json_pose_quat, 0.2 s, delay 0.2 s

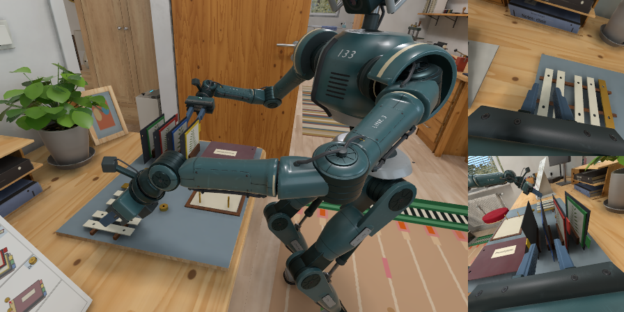R 506 -261 874, 40 85 -34, 90 -43 1, 34. L 721 211 841, 66 -30 -68, -42 -91 0, 29. Base. Camera 559 716 1255, -19 -85 -48, -98 21 3
{"right": {"position": [0.506, -0.261, 0.874], "rotation": [0.306, -0.690, -0.439, -0.487], "gripper": 0.034}, "left": {"position": [0.721, 0.211, 0.841], "rotation": [0.085, 0.897, -0.195, 0.388], "gripper": 0.029}, "base": [0.000, 0.000, 0.000]}

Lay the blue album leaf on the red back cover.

{"right": {"position": [0.507, -0.259, 0.870], "rotation": [0.303, -0.691, -0.442, -0.485]}, "left": {"position": [0.721, 0.210, 0.840]}}
